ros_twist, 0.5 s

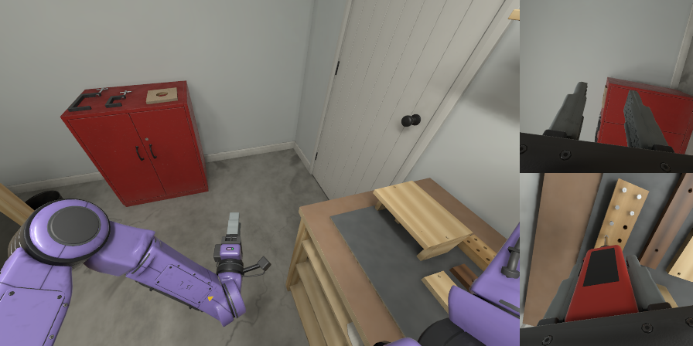R 183 -789 196, 0 -1 -100, -51 86 -1, 46. L 489 -44 128, 96 -26 2, 2 0 -100, 44. Base. Head -15 43. Camera 130 -21 656, 71 -20 -68, -27 -96 0

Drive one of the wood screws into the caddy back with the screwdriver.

right_twist: {linear: {x: 0.000, y: 0.000, z: 0.000}, angular: {x: 0.00, y: 0.00, z: 0.00}}
right_gripper: {position: 0.036}
left_twist: {linear: {x: 0.000, y: 0.000, z: 0.000}, angular: {x: 0.00, y: 0.00, z: 0.00}}
left_gripper: {position: 0.044}
cmd_vel: {linear: {x: 0.000, y: 0.000}, angular: {z: 0.000}}
head: {pan: 0.00, tilt: 0.00}
